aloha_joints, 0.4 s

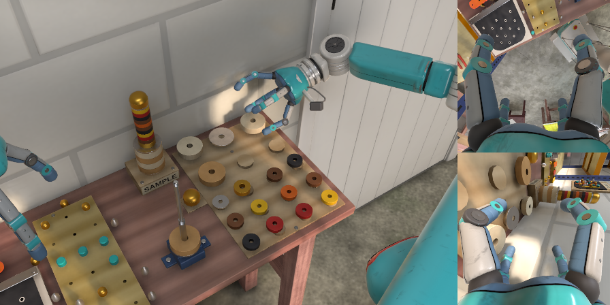R joints 31 52 -27 70 130 -57 -39, 562 -313 79, 41 85 -33, 74 -10 67, 97, tips 0 -55 123, 55 0 124, 0 55 124, -55 0 123. L joints 118 58 -93 76 -60 98 -50, 507 249 374, 0 0 -100, 0 -100 0, 126, tips 0 73 123, 73 0 123, 0 -73 123, -73 0 123. Torso joints 441. Camera 109 336 819, 42 -52 -74, -79 -61 -2
[2.059, 1.014, -1.630, 1.320, -1.044, 1.704, -0.867, 1.00, 0.000, 0.073, 0.123, 0.073, 0.000, 0.123, 0.000, -0.073, 0.123, -0.073, 0.000, 0.123, 0.533, 0.914, -0.465, 1.214, 2.265, -0.995, -0.678, 0.77, 0.000, -0.055, 0.123, 0.055, 0.000, 0.124, 0.000, 0.055, 0.124, -0.055, 0.000, 0.123, 0.441]

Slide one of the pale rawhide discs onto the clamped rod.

[2.060, 1.014, -1.630, 1.319, -1.043, 1.706, -0.867, 1.00, 0.000, 0.073, 0.123, 0.073, 0.000, 0.123, 0.000, -0.073, 0.123, -0.073, 0.000, 0.123, 0.574, 0.885, -0.436, 1.011, 2.324, -1.129, -0.810, 0.77, 0.000, -0.055, 0.123, 0.055, 0.000, 0.124, 0.000, 0.055, 0.124, -0.056, 0.000, 0.123, 0.440]
